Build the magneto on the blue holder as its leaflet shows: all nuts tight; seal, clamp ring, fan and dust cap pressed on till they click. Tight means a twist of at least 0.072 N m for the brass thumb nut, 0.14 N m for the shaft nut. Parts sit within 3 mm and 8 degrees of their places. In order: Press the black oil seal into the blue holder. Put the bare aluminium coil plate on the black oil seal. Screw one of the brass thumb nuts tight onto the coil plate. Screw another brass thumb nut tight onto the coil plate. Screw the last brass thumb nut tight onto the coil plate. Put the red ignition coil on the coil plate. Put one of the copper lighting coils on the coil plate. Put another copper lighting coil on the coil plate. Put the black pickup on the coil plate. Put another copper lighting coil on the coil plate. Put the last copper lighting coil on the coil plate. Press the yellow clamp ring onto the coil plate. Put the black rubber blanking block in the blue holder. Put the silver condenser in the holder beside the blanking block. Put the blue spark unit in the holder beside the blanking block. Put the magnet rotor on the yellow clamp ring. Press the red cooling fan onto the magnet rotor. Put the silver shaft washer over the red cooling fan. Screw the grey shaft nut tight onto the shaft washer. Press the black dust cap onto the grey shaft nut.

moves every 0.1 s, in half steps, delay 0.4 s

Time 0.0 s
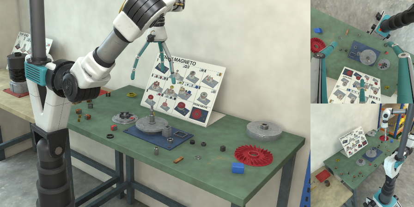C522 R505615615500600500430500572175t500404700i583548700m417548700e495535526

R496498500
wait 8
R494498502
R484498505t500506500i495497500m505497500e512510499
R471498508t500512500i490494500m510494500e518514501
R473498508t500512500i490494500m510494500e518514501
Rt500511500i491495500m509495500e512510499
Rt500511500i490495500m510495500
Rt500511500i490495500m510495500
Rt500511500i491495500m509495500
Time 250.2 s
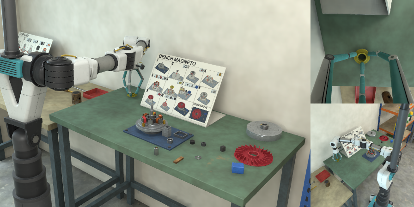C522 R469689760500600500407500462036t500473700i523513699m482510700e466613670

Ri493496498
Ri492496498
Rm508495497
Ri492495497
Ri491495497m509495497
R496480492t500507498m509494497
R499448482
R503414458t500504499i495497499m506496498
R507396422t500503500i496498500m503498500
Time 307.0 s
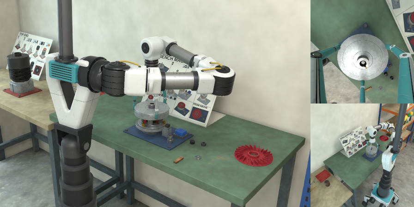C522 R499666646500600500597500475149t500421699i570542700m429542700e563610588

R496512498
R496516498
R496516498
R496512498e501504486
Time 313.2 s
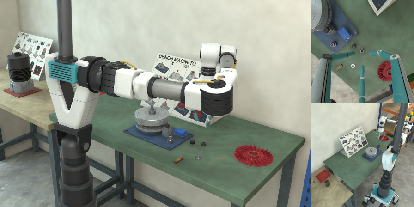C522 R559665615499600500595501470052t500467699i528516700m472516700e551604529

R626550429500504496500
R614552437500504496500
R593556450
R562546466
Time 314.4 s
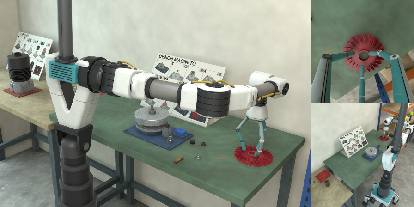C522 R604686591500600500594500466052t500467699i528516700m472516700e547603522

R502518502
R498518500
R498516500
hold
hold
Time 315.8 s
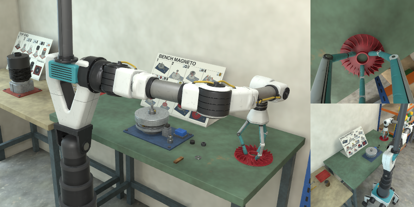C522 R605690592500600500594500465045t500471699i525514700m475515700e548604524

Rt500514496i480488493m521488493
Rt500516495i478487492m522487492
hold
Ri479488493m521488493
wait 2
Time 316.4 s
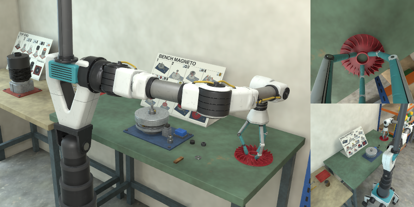C522 R606691592500600500594500465040t500474699i523513699m477514699e548604524

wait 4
R484464507
R463436518
R428416536
R395418552e493500488
R374426565
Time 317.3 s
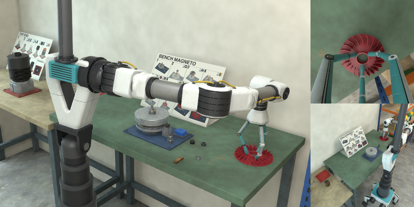C522 R605690592500600500594500465039t500475698i523513699m478514699e548604524

R364432570
R362436570
R360438570
R360440570
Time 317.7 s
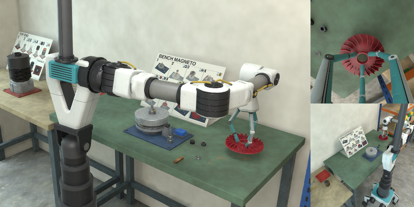C522 R590676600501600500594499465039t500475698i523513699m478514699e546603521

R357444572
R357446572
R357448572
R357448572
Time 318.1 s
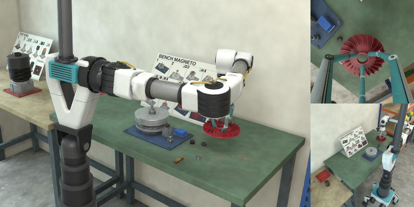C522 R570667610501600500594499465039t500475698i523513699m478514699e548603524

R357450572i478489493e545502615
R355456573e542496631
R353462573
R351474573
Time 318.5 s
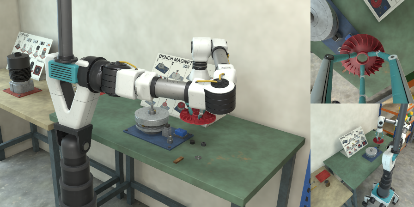C522 R546659623501600500594499465039t500475698i523513699m478514699e554605535

R355488571
R374508561
R399526548e496506608
R438546528e495514554
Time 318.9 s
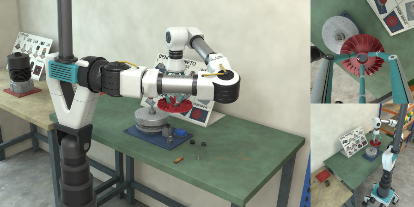C522 R522652635501600500594499465039t500475698i523513699m477514699e562605558

R469556512
R490546501
hold
hold
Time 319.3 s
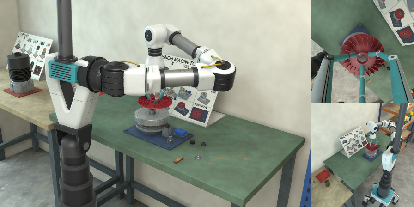C522 R501655646501600499594499465039t500475698i523513699m477514699e563605589

hold
Rt500514497i478488493m522488493
hold
R496498500
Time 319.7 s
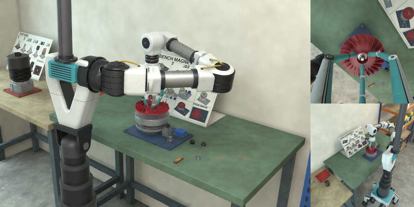C522 R500661647500600500594500465039t500475698i523513699m477514699e563608589

R496502498
R496504498
R498504498
R498504500
R498508500
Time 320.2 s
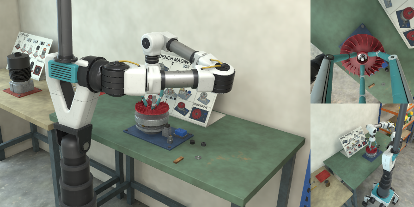C522 R500661647500600500594500465039t500475699i523513699m478514699e563608589

R496508500
hold
hold
R498500500
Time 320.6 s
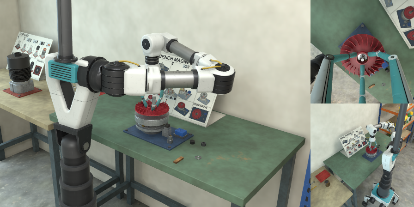C522 R500662646500600500594500465039t500475699i523513699m478514699e563608588

R498494500
hold
R496494500
hold
hold
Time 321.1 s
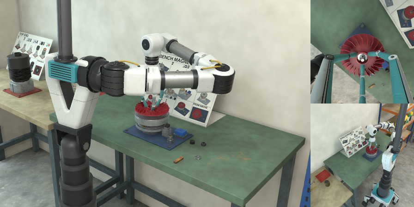C522 R500662646500600500594500465039t500475699i523513699m478514699e563608589

hold
hold
hold
R498502498
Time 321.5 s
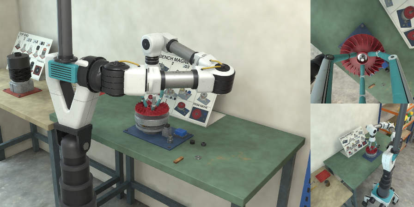C522 R500662646500600500594500465039t500475699i523513699m478514699e563608588

R498506498
R498508498
hold
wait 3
R498504500
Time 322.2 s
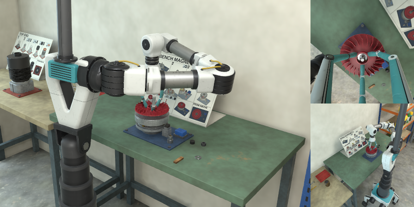C522 R500662646500600500594500465039t500475699i523513699m478514699e563608588

R498500500i478490493m520487493
hold
R498500498
R496498496
R496496500
R496498502
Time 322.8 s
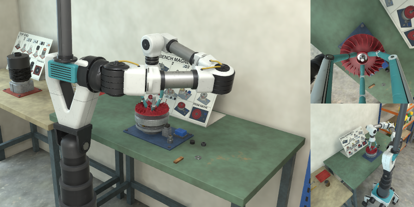C522 R500662646500600500594500465039t500475699i523513699m478513699e563608588

R498502502
R498504502
R498504500i478488493m521489493
R496506500
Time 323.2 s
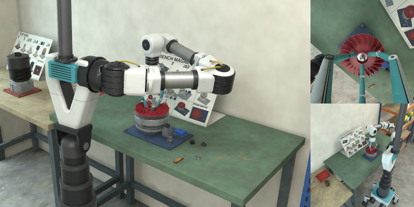C522 R500663646500600500594500465039t500475699i523513699m477513699e563609588

R496506500502500500500
R496506500504500502500
R498504498506500502500
R498504498506500502500
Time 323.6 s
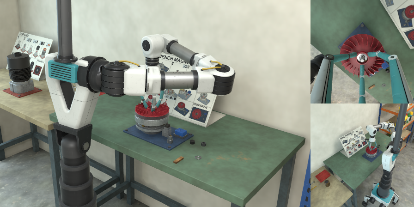C522 R500664646500600500594500465039t500475699i522513699m477513699e563609588

R498504500506500502500
R496506500506500502500
R496506500506500502500
R496506500506500502500
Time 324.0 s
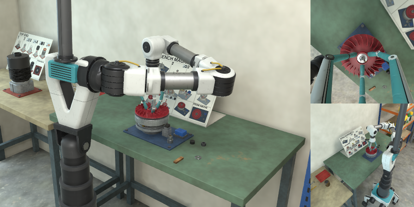C522 R500665646499600502594502465039t500475699i523513699m477513699e563610586

hold
R498504502504500502500
R498506502
R496506502500500500500
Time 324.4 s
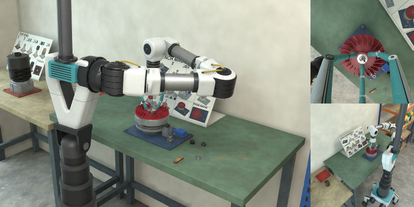C522 R500666646497600505594504465039t500475699i522513699m477514699e563610583

R496506502498500500500
R496504502496500500500
R496504502494500500500
R496502500492500498500
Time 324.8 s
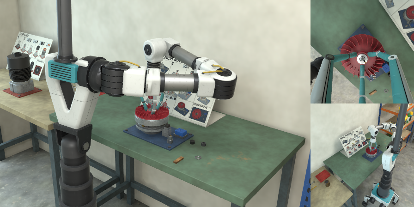C522 R500667646497600506594505465039t500475699i522513699m477513698e564611581

R496502500492500498500
R498498500500500500500
hold
hold
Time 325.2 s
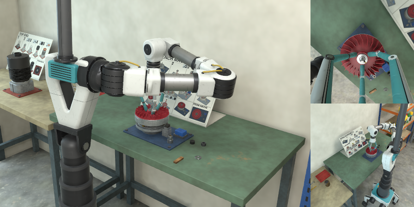C522 R500667646497600503594504465039t500475699i522513699m477514698e563611583

hold
R496498500
Ri480489493m520490494
Rt500507498i490494497m510495498
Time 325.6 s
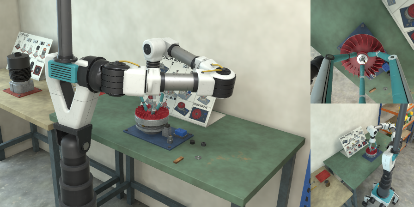C522 R500667646498600502594503465039t500475699i522513699m477513699e563611585

Rt500499500i500500501m499500500
Ri501500500
Rt500498500i501501500m498501500
R498498500t500498500i502501500
Rt500497500i503502500m497502500
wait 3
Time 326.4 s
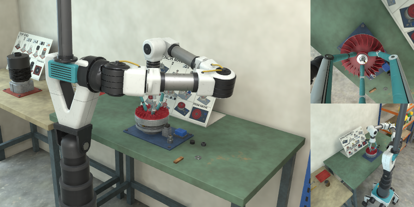C522 R500667646498600502594503465043t500472699i524514699m475515699e563611584

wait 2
R496496500
hold
R496494500t500499500
R496480500m500499500
R496456500t500499500i501500500m500500501
R496436500498500498500t500499500
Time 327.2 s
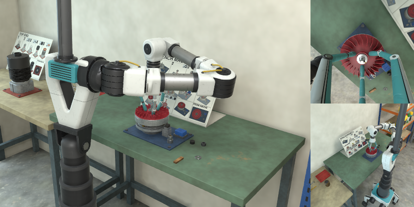C522 R500667646498600502594503465049t500470699i527516699m473516699e563611584

R496422500496500496500
R496434500494500496500
R496458500496500496500
hold
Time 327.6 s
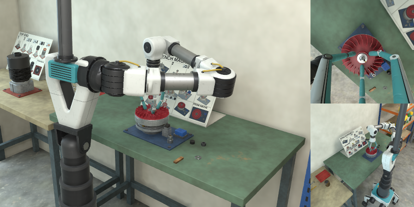C522 R500664646498600502594503465050t500469699i527516699m472516699e563610585

hold
hold
hold
hold
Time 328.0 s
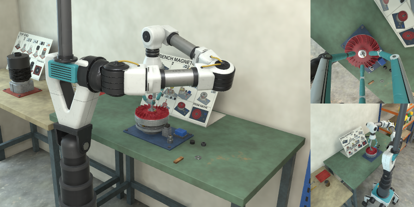C522 R500653646500600500594501465051t500468699i528516699m472516700e563605589

hold
R496500500
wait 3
R520496469t500503500i497499500m503498500
R546494439t500504500i496498500m504497500
R572500406t500504500i496498500m504497500
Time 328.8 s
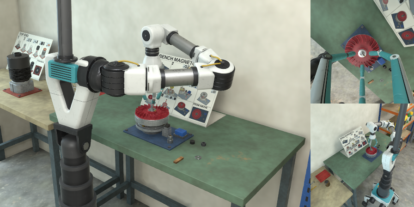C522 R500653646500600500594500465051t500468699i528516699m472516700e563605590

R585512387t500504500i496498500m504497500
R591530383t500501500i499499500m502499500
R589546383t500505499i493496498m508496498
R585560389t500501500i498499500m501500500
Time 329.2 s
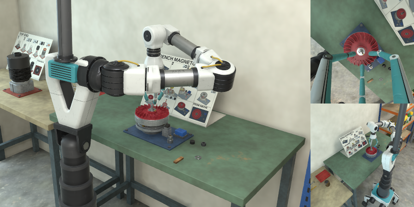C522 R505653641500600500594500465044t500471699i525514699m475514700e564605576

R583568391t500504500i495497499m506497499
R583574393t500509498i489494497m511494497e392472325
R582578395t500500501i501501501m498501501e389470347
R580580397t500497501e391472373
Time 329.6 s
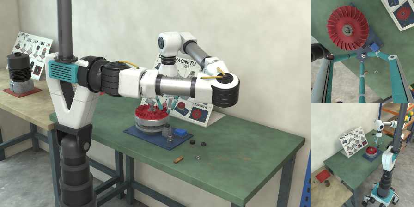C522 R521659621500600501594501465033t500476699i520512698m481511699e556605539

R578582399m491505502e402472402
R565580414e424480431
R550572435e447486453
R528548462i501500500
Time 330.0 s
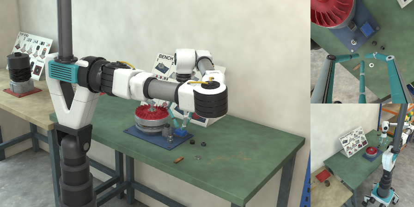C522 R533670605500600500594500465018t500482698i513508697m488507697e543602517

R511524481
hold
R498500500
hold
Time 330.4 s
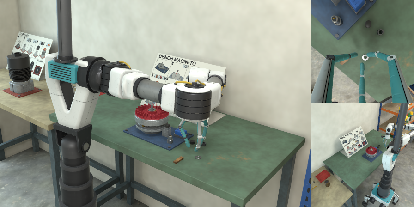C522 R546685589500600500594500465035t500476700i520512700m479512699e528598503

hold
hold
hold
R498496502
hold
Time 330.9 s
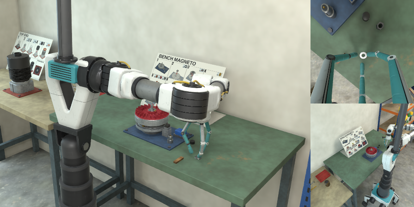C522 R547687588500600500594500465035t500476700i521512700m479512699e528597502

R498496502
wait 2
R500500502
R504506504
R504512502
R502518502
R498516500
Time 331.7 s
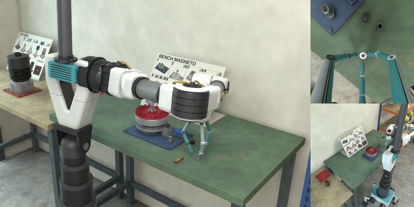C522 R548687588500600500594500465035t500476700i521512700m479512699e528597503

R496514500500500500500
R496508500
R498504500
hold
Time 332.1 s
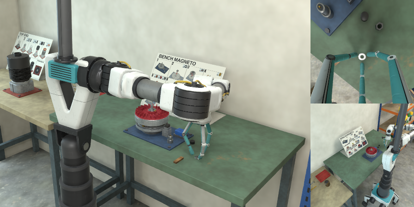C522 R548690588500600500594500465035t500476700i521512700m479512699e529597504

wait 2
Rt500503500i498499500m502499500
Rt500505500i496498500m504498500
Rt500505500
Rt500505500i496498500m504498500
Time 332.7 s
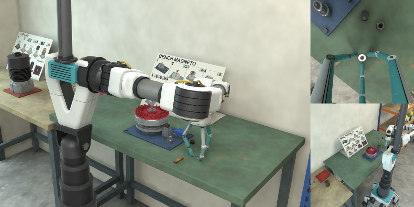C522 R548691588500600500594500465035t500476700i521512699m479512699e530597504

Rt500505500i496498500m504498500
Rt500505500i496498500m504498500
Rt500505500i496498500m504498500
Rt500500499i496498500m499500500
Rt500504499i496498499m504497499
